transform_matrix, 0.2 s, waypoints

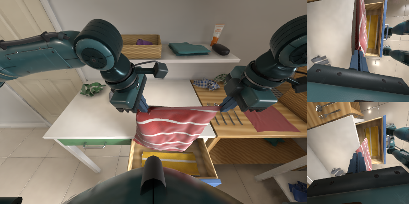R 355 -228 1153, 24 4 -97, -97 0 -24, 2. L 354 30 1153, 23 -27 -94, -94 20 -28, 2. Base. Head 0 43. Camera 112 0 1404, 73 0 -68, 0 -100 0
right matrix: 0.005 -0.970 0.242 0.355 -0.999 0.004 0.040 -0.228 -0.040 -0.242 -0.969 1.153; gripper: 0.002
left matrix: -0.266 -0.937 0.226 0.354 -0.941 0.201 -0.271 0.030 0.209 -0.285 -0.936 1.153; gripper: 0.002
base: 0.000 0.000 0.000
head: 0.000 0.750

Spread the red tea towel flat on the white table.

right matrix: -0.003 -0.966 0.259 0.376 -1.000 0.006 0.013 -0.228 -0.014 -0.259 -0.966 1.123; gripper: 0.000
left matrix: -0.259 -0.936 0.237 0.377 -0.952 0.205 -0.228 0.030 0.165 -0.284 -0.944 1.122; gripper: 0.000
head: 0.002 0.748
